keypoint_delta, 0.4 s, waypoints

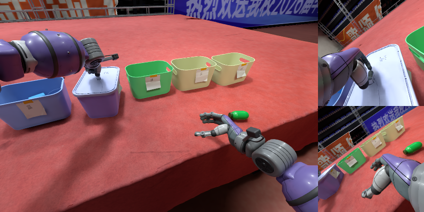R 156 380 361, -84 39 37, 40 0 91, 80, tips 15 -1 124, 21 94 125, 4 94 125, -13 95 122. L -297 314 612, -15 96 23, 52 27 -81, 0, tips 18 -36 106, 19 -55 107, 6 -44 74, -10 -40 66. Camera 477, 0 63 78, 100 0 0

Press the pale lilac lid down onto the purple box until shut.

R500500500t500500500i500500500m500500500r500500500 L500503500499500501499499501t500500501i500498501m500500500r500501500
